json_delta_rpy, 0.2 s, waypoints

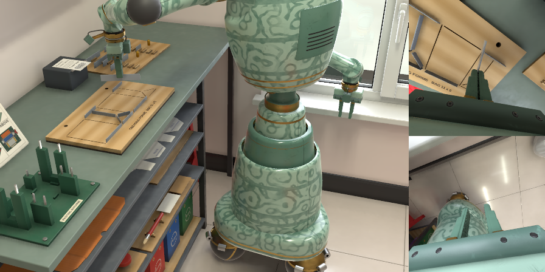R 3 -377 549, 1 1 -100, -87 -50 -1, 30. L 263 504 894, 0 -2 -100, 81 -58 1, 1. Base. Camera -1242 1246 1652, 69 -50 -52, -59 -80 -2

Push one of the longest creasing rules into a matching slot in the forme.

{"right": {"position": {"x": 0.1, "y": -0.1, "z": 0.0}, "rotation": {"roll": -0.1, "pitch": 0.4, "yaw": 0.4}}, "left": {"position": {"x": -41.4, "y": 37.6, "z": -6.4}, "rotation": {"roll": 0.3, "pitch": 0.4, "yaw": -9.5}, "grip": 0.00}, "base": {"forward": 0.2, "left": -0.2, "turn_left": 0.0}}
